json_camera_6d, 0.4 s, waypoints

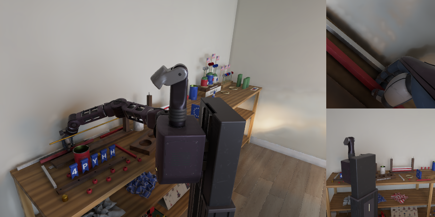R -551 238 1201, 8 98 18, -80 -4 60, 6, tips 14 33 102, 18 51 105, 4 51 104, -10 50 102, -23 48 92. Base. Camera 701, 3 -93 -37
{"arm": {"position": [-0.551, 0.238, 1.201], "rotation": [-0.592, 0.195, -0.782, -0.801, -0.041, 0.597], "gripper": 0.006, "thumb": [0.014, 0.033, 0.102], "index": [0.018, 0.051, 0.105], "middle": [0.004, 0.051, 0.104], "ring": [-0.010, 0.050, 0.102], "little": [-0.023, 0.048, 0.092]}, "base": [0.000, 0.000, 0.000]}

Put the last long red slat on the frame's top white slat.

{"arm": {"position": [-0.549, 0.193, 1.184], "rotation": [-0.592, 0.195, -0.782, -0.801, -0.042, 0.597], "gripper": 0.000, "thumb": [0.015, 0.055, 0.091], "index": [0.017, 0.033, 0.098], "middle": [0.004, 0.042, 0.101], "ring": [-0.010, 0.046, 0.100], "little": [-0.023, 0.048, 0.092]}, "base": [0.000, 0.000, 0.000]}
